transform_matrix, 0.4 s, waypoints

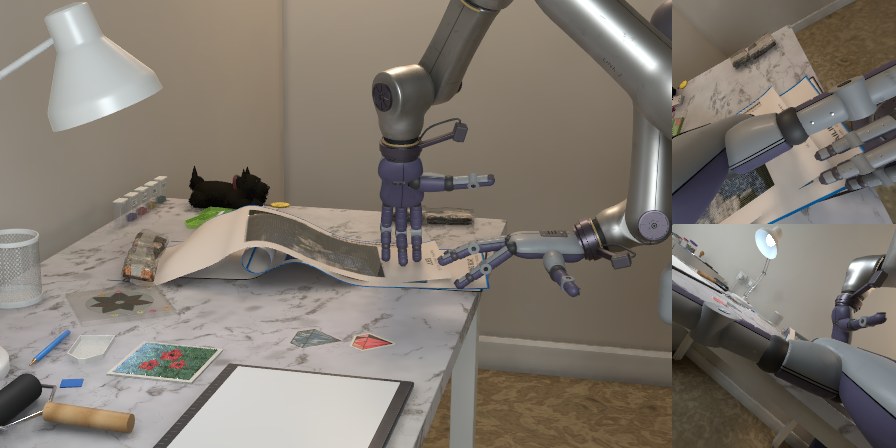R 334 277 717, 36 34 -87, 66 57 50, 106, tips 134 1 35, 29 121 135, 6 158 122, -21 151 116. L 462 334 784, -35 29 -89, -65 61 46, 104, tips 134 -1 35, 30 -134 128, 6 -110 138, -20 -138 125. Camera -645 1591 1284, 69 -68 -26, -70 -71 0
right matrix: -0.662 0.656 0.363 0.334 0.749 0.569 0.339 0.277 0.016 0.496 -0.868 0.717; gripper: 0.106; thumb: 0.134 0.001 0.035; index: 0.029 0.121 0.135; middle: 0.006 0.158 0.122; ring: -0.021 0.151 0.116
left matrix: -0.676 -0.648 -0.352 0.462 -0.737 0.609 0.294 0.334 0.024 0.458 -0.889 0.784; gripper: 0.104; thumb: 0.134 -0.001 0.035; index: 0.030 -0.134 0.128; middle: 0.006 -0.110 0.138; ring: -0.020 -0.138 0.125

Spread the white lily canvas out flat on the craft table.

right matrix: -0.664 0.661 0.349 0.333 0.748 0.581 0.321 0.276 0.009 0.474 -0.881 0.711; index: 0.028 0.115 0.137; middle: 0.005 0.158 0.122
left matrix: -0.655 -0.658 -0.371 0.448 -0.755 0.590 0.286 0.306 0.031 0.467 -0.884 0.782; index: 0.031 -0.134 0.128; middle: 0.005 -0.110 0.138; ring: -0.019 -0.138 0.125
